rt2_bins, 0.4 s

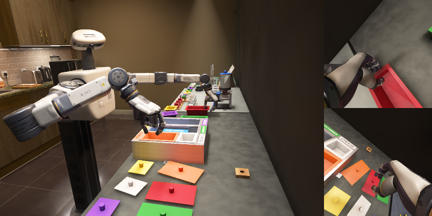R 520 -361 993, 0 0 -100, 100 1 0, 30, tips 15 24 124, 24 69 125, 6 69 125, -10 40 66, -21 39 60. L 683 464 834, -36 4 -93, -93 10 36, 28, tips 15 -25 124, 21 -68 126, 4 -68 126, -13 -69 122, -28 -72 109. Base. Camera 760 -1043 1282, -26 92 -27, 96 26 -6

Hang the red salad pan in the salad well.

0 128 128 128 128 128 128 176 128 128 128 128 128 128 128 128 128 128 128 128 128 128 128 124 128 117 128 128 128 219 128 123 128 128 135 128 128 135 127 128 134 128 128 135 128 128 128 128
